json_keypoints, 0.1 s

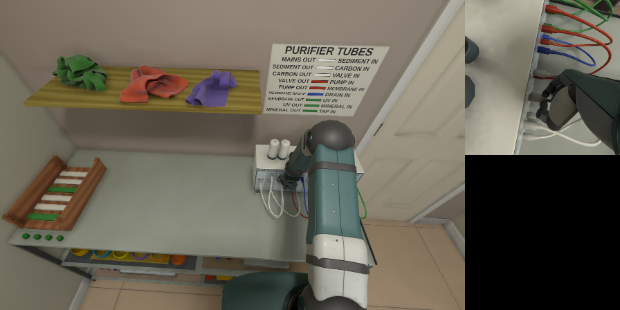R 625 -38 923, 49 49 -72, -28 -70 -66, 0, tips 14 39 103, 19 51 109, 7 45 63. Base. Head 2 48. Camera 16 179 1794, 67 2 -74, 4 -100 0
{"arm": {"points": [566.1, -97.2, 1009.8, 627.7, -31.3, 930.0, 622.2, -45.2, 916.8], "thumb": [14.5, 39.4, 103.1], "index": [19.1, 51.3, 108.5], "middle": [6.6, 44.9, 63.1]}, "base": [0.0, 0.0, 0.000], "head": [0.036, 0.839]}

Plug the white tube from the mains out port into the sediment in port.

{"arm": {"points": [576.4, -99.3, 1013.3, 638.9, -33.7, 934.0, 633.4, -47.6, 920.7], "thumb": [20.1, 56.9, 93.2], "index": [24.4, 30.3, 90.9], "middle": [6.6, 44.8, 63.1]}}
